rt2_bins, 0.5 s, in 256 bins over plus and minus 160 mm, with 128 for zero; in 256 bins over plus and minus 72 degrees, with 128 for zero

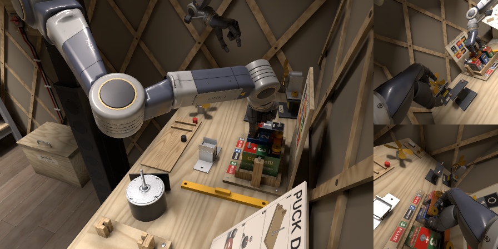R 521 -3 133, 0 0 -100, 5 100 0, 17, tips 15 25 125, 15 69 126, 6 44 73, -10 40 66, -21 39 59. L 364 346 260, 48 -21 -85, -78 35 -52, 31, tips 15 -15 125, 15 -78 125, 6 -43 74, -10 -41 66, -22 -39 59. Base. Camera 579 -625 574, -34 75 -57, 92 38 -5

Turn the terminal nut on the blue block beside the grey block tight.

0 128 129 128 128 127 191 212 128 128 128 128 128 128 128 128 128 128 128 128 128 128 128 128 129 128 128 128 128 174 128 128 128 128 128 128 128 128 128 128 128 128 128 128 128 128 128 128
